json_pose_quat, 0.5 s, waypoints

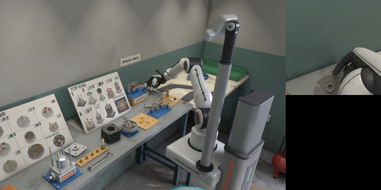R 818 -281 20, 32 49 -81, 84 -55 -1, 56, tips 22 13 177, 22 119 178, 9 62 106, -14 57 94, -30 55 84. Base. Camera -521 1084 875, 64 -63 -43, -68 -73 5
{"arm": {"position": [0.818, -0.281, 0.020], "rotation": [0.149, -0.837, -0.452, -0.270], "gripper": 0.056, "thumb": [0.022, 0.013, 0.177], "index": [0.022, 0.119, 0.178], "middle": [0.009, 0.062, 0.106], "ring": [-0.014, 0.057, 0.094], "little": [-0.030, 0.055, 0.084]}, "base": [0.000, 0.000, 0.000]}

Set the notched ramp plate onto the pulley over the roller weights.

{"arm": {"position": [0.817, -0.280, 0.017], "rotation": [0.151, -0.838, -0.451, -0.269], "gripper": 0.027, "thumb": [0.022, 0.033, 0.176], "index": [0.023, 0.101, 0.177], "middle": [0.009, 0.062, 0.104], "ring": [-0.014, 0.057, 0.092], "little": [-0.030, 0.055, 0.083]}}
